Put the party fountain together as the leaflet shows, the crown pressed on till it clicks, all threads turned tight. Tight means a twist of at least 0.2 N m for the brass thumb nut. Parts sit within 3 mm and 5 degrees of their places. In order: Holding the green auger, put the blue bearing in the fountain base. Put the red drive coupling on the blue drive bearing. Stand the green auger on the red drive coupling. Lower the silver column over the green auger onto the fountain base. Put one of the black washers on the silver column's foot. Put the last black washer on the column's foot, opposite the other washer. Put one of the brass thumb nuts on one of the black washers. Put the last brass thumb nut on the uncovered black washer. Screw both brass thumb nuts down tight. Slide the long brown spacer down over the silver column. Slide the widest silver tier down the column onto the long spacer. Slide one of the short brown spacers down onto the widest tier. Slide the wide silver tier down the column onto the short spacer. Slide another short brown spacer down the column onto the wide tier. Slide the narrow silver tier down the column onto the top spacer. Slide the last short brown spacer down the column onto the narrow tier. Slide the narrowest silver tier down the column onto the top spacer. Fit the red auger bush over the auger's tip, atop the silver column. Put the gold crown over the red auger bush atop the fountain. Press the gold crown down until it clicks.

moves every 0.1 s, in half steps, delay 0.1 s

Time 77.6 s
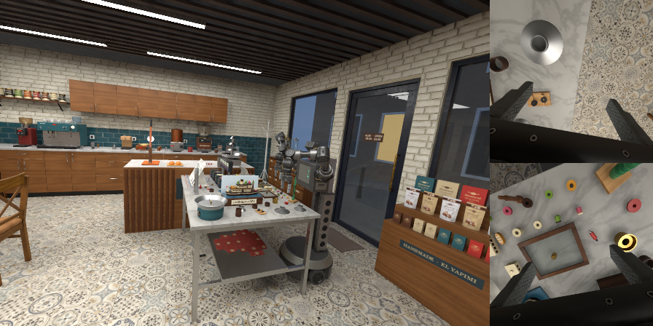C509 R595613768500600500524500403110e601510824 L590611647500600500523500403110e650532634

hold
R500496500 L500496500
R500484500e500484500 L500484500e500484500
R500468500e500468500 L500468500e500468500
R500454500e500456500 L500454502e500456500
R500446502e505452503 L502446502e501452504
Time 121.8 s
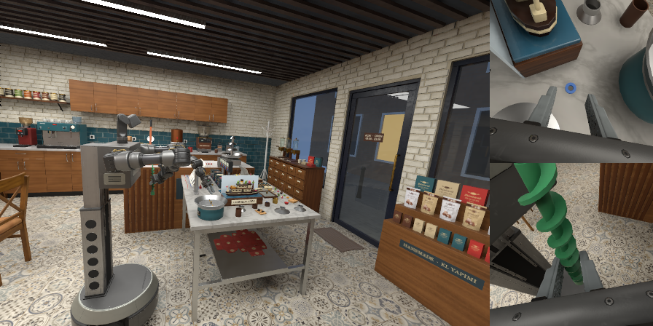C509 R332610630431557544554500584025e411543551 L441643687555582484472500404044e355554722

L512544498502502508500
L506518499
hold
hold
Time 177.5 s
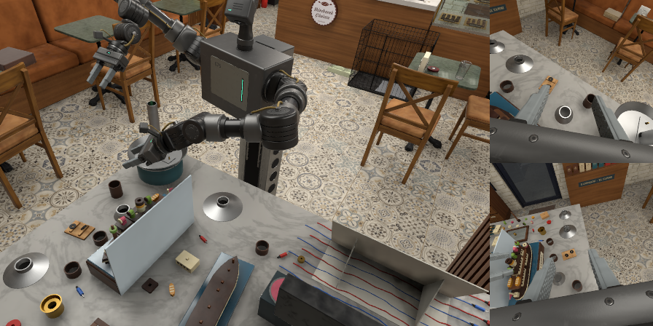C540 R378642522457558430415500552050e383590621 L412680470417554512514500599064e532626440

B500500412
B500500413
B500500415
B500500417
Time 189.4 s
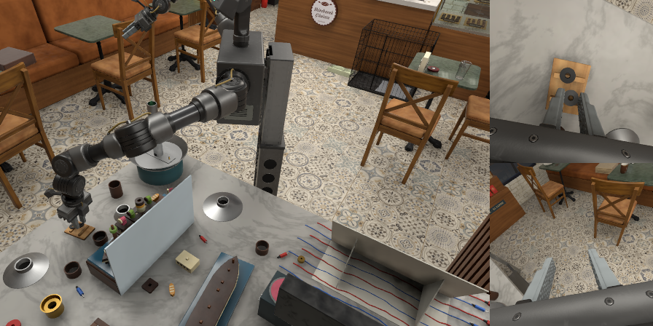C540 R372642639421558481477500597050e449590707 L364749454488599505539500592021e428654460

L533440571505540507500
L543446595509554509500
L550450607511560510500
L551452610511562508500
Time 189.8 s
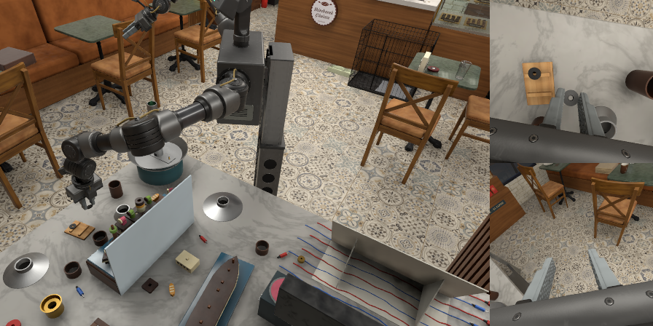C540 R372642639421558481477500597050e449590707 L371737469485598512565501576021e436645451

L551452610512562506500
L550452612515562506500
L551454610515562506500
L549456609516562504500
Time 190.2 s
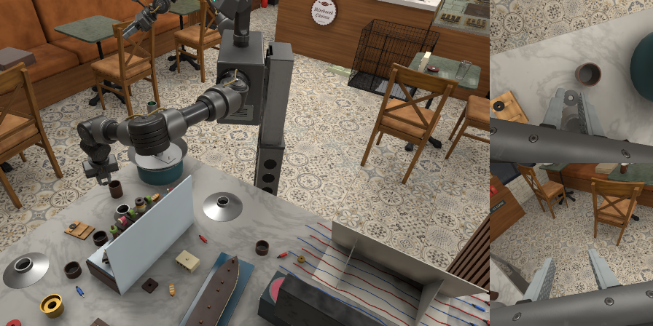C540 R372642639421558481477500597050e449590707 L381728491487596527591500542021e442641447

L551460610515564501500e484476514
L551466610516562499500
L551476610515562497500
L551486610515562497500
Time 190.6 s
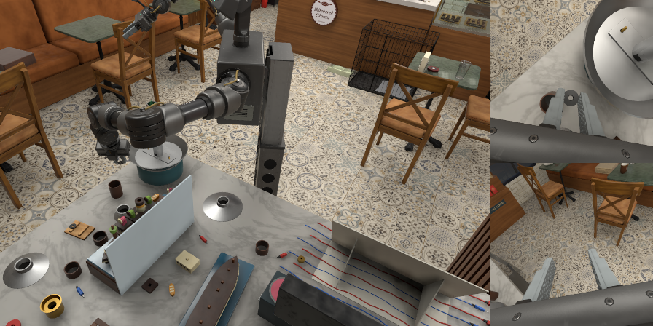C540 R372642639421558481477500597050e449590707 L391720513500592539600500500021e440637449

L550498612515562497500
L551506610514560494500
L548512602513556493500
L542514592511552492500e439504574
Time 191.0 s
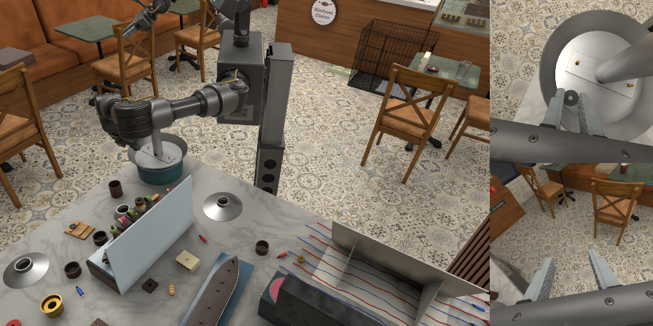C540 R372642639421558481477500597050e449590707 L402720535521588543591499458021e429637459

L532512569507538495500e454504562
L521510542505524496500e471502539
L510514519504512497500
L504522505
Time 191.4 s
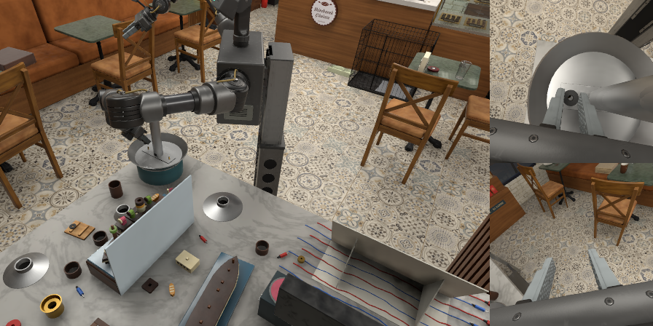C540 R372642639421558481477500597050e449590707 L408722548535585540578498437021e419638472

L500524500
L498522499
L498514499
hold
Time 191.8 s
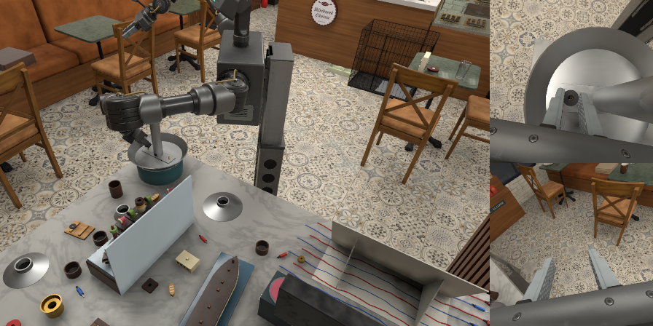C540 R372642639421558481477500597050e449590707 L408727548535584540577498436021e418641473

hold
hold
L503504499499500502500
L504510500
L504514500499502502500
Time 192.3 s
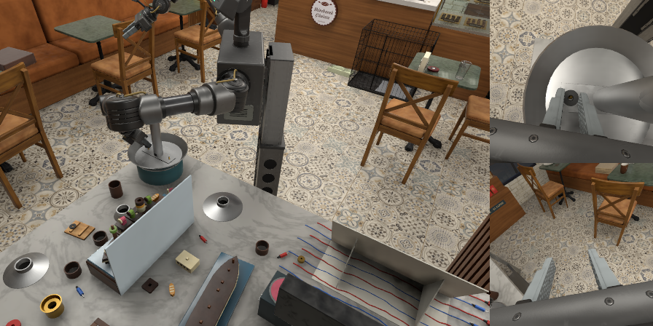C540 R372642639421558481477500597050e449590707 L408727548535585540577498436021e418641473

L502514501
L500512500
L500512500
L500508500
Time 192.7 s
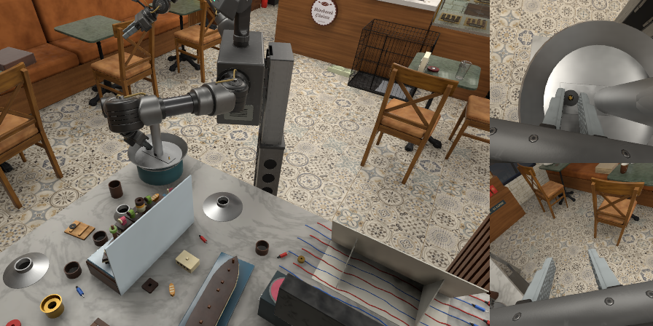C540 R372642639421558481477500597050e449590707 L408730548535585539577499436021e417643474

hold
hold
L500502500500500500512
hold
hold
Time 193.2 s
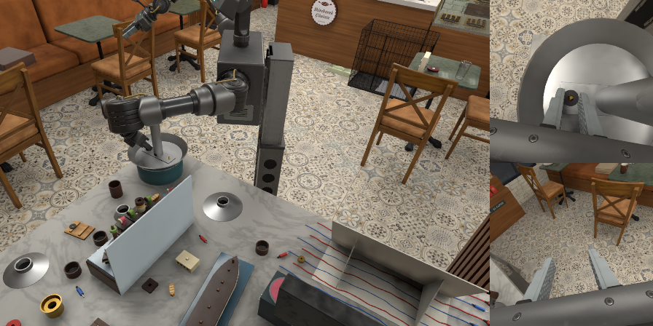C540 R372642639421558481477500597050e449590707 L408731548534585540577499436021e417643474

hold
hold
L502498501
hold
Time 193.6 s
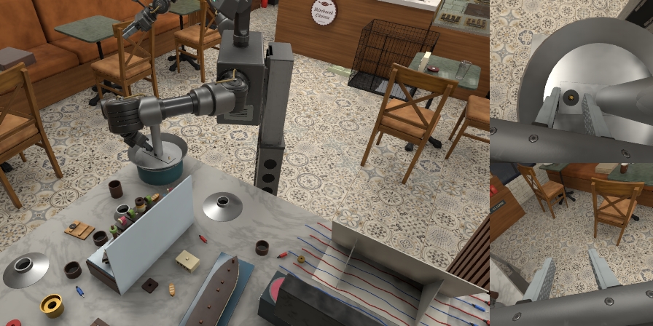C540 R372642639421558481477500597050e449590707 L408731548535585540577499436033e417644474

hold
L498492499
L496476495
L491458486500496500500
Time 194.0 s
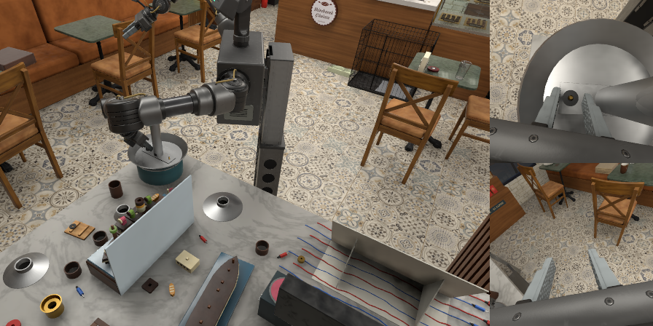C540 R372642639421558481477500597050e449590707 L408730548534585540577499436033e417643474

L483446476500492500500
L473448452500482500500
L459462422503468499500
L450478397503456499500
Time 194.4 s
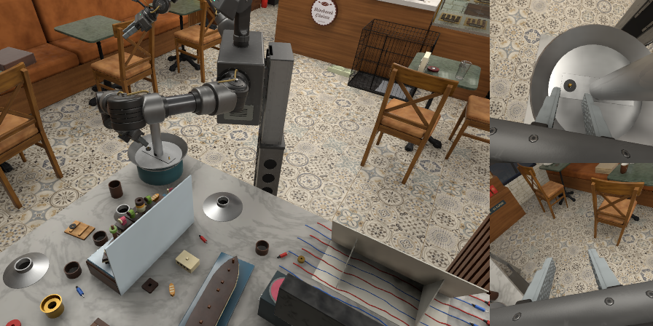C540 R372642639421558481477500597050e449590707 L404720541531585542582499443033e421638469

L445490385503450499500
L442500386503448499500
L442512386503448499500e556512450
L444524387500450500500
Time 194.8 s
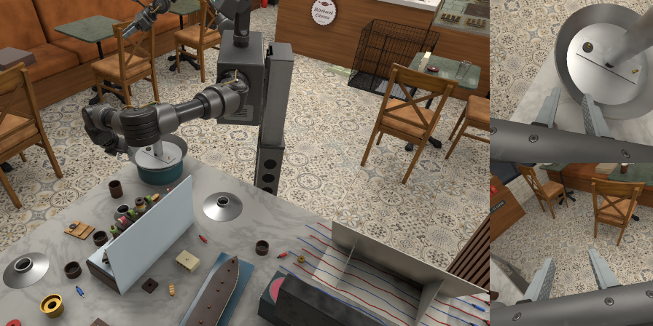C540 R372642638421558481477500597050e449590707 L392719518514584553597499475033e434639454

L442532386500450500500
L444538387499450502500
L443542384499450502500
L444544387501450503500
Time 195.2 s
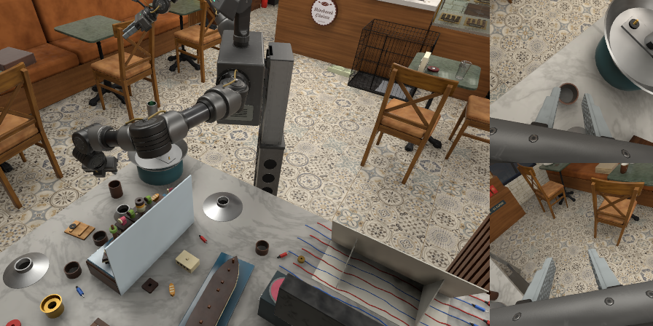C540 R372642639421558481477500597050e450590707 L381725495495583555599499510033e443643446

L443544389502452501500
L446544388499452502500
L444544387499450502500
L447544391499452502500
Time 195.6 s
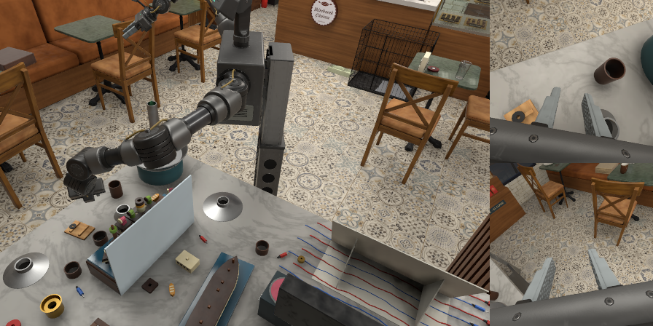C540 R372642639421558481477500597050e450590707 L370734472477583551590499543033e446650444

L450540402499456502500
L459534420499464502500
L472522447499476502500
L483512473499488502500
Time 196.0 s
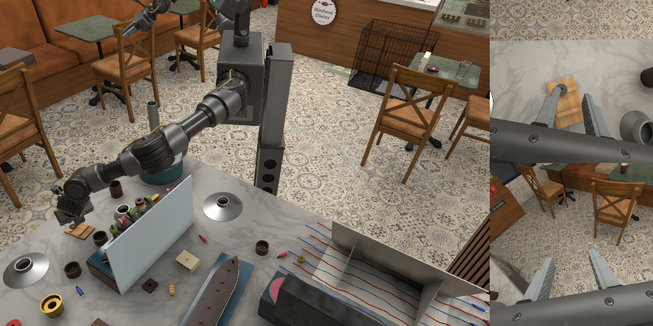C540 R372642639421558481477500597050e450590707 L361742452463583542575499567033e443657446

L492506489499494502500
hold
hold
hold
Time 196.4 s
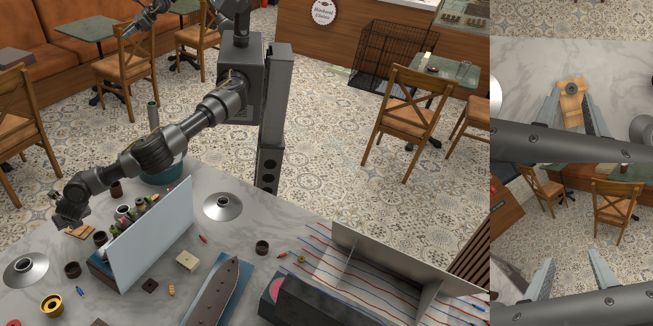C540 R372642639421558481477500597050e449590707 L359743450461582541572500570033e442659447

hold
hold
L499498502
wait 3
L495510506
L489520512
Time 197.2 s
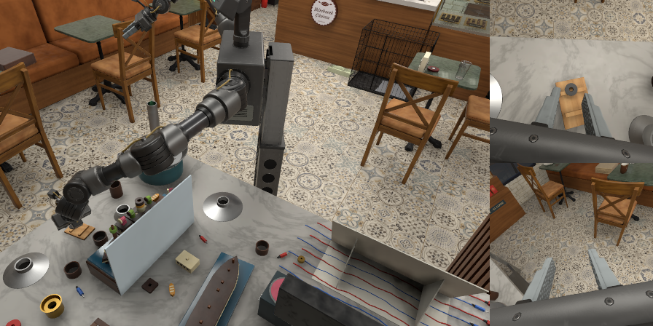C540 R372642639421558481477500597050e449590707 L359743450460582541572500570033e442659447

L484530518
L484534518
L487530516
L493524510
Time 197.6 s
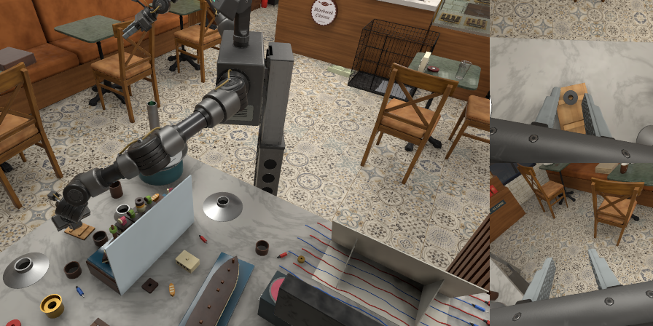C540 R372642639421558481477500597050e450590707 L356749454461582541572500569033e439663451

L495518506
L496516503
L497508501
hold
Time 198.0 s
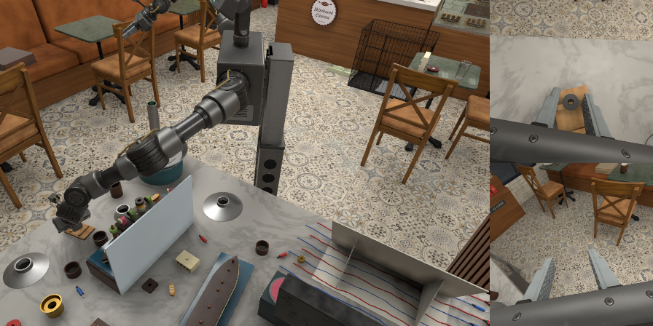C540 R372642639421558481477500597050e449590707 L355752455460582541572500570034e436666453

hold
L500502500500500500484
hold
L500504500
hold
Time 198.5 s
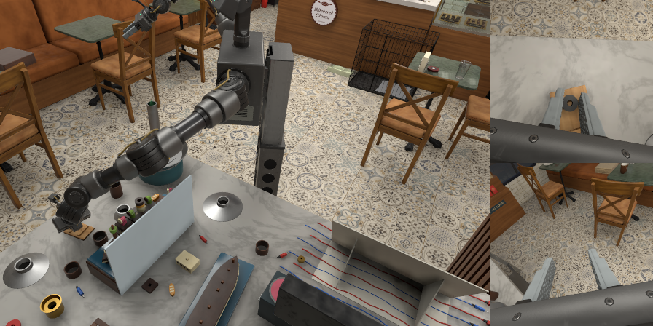C540 R372642639421558481477500597050e449590707 L355752455461582541572500570022e436666453

hold
L500504500500500500495
hold
hold
L500504500498500499518
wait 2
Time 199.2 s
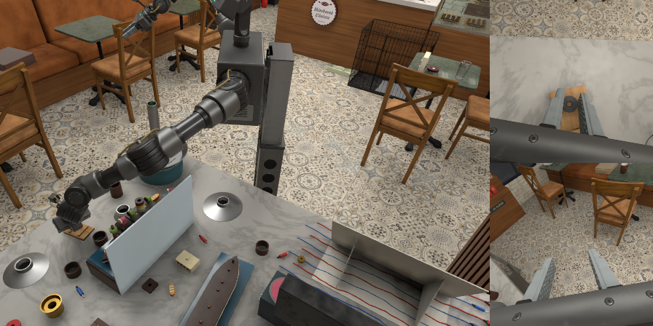C540 R372642639421558481477500597050e449590707 L355752455460582540572501570028e436666453

hold
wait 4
L503498499
L504488497
L508472493
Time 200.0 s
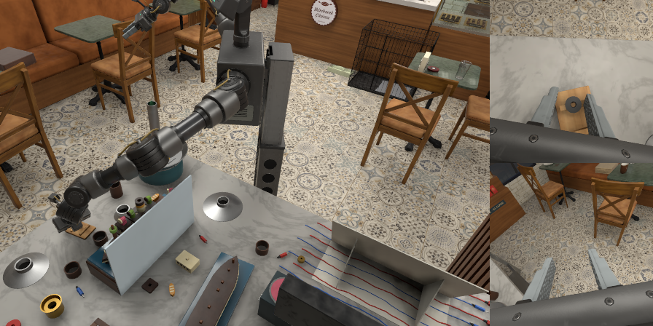C540 R372642639421558481477500597050e449590707 L355752455461583540572500570040e436666453

L514458487
L515456485
L511464488
L507480495
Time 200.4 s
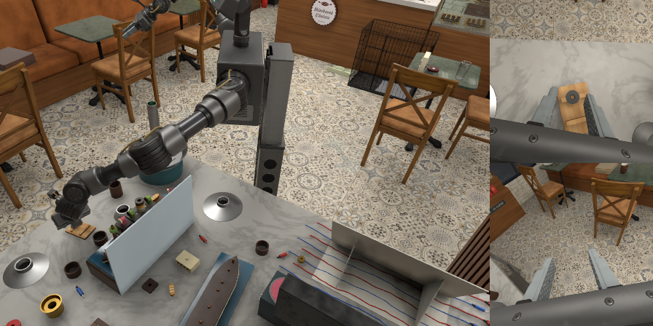C540 R372642639421558481477500597050e449590707 L357745452460583540572501570040e440661449

hold
hold
hold
L500498500
hold
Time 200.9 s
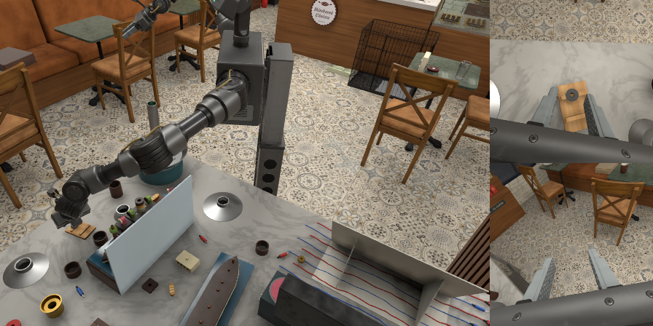C540 R372642639421558481477500597050e450590707 L358743452461583540572500570040e441659448

hold
hold
L501500498
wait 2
L500498500
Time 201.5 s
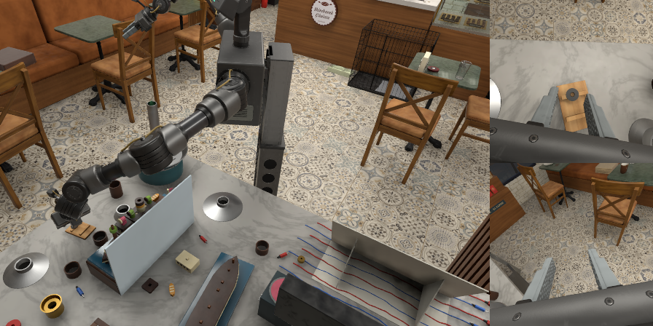C540 R372642639421558481477500597050e449590707 L358743451461583540572500570040e441659448

hold
L499500502
L497510505
L495522509
L496530512
L496534512
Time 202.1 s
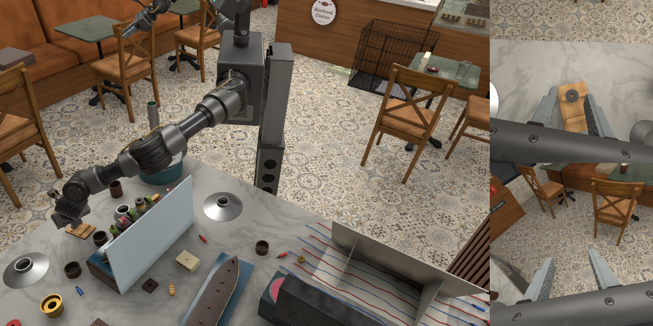C540 R372642639421558481477500597050e449590707 L357745452461583540572500569040e440660449

L494528511
L496524507
L497518505
L498516504
